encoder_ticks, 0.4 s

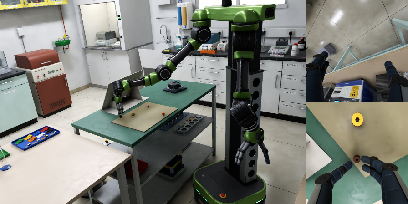R joints 12 45 42 -40 -80 -97, 702 -418 61, 0 0 -100, 1 100 0, 20, tips 0 -19 145, 12 18 146, -12 18 146. L joints 48 14 103 -37 -113 -69, 372 635 126, 25 28 -93, -95 23 -19, 126, tips 0 75 145, 12 -74 147, -12 -74 147. Torso joints 657. Base. Camera 1110 1389 848, -33 -87 -37, -92 39 -9
2181,2564,2520,1598,1134,949,20,0,-19,145,12,18,146,-12,18,146,2597,2208,3222,1629,764,1258,126,0,75,145,12,-74,147,-12,-74,147,657,0,0,2048

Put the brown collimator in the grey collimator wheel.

2182,2576,2466,1593,1168,976,20,0,-18,145,12,18,146,-12,18,146,2596,2208,3222,1629,764,1258,126,0,75,145,12,-74,147,-12,-74,147,657,0,0,2048
